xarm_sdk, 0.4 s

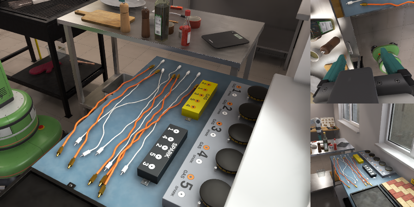R 691 385 323, 0 0 -100, 0 -100 0, 94. Base. Camera 1447 -726 721, -38 69 -61, 88 48 1
arm.set_servo_cartesian([691.0, 384.8, 322.9, 180.0, 0.1, 0.0])
arm.set_gripper_position(850)
base.move(0.0, 0.0, 0.0)

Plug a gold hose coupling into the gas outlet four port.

arm.set_servo_cartesian([690.8, 385.0, 323.0, 180.0, 0.1, 0.0])
base.move(14.9, -0.1, 0.0)
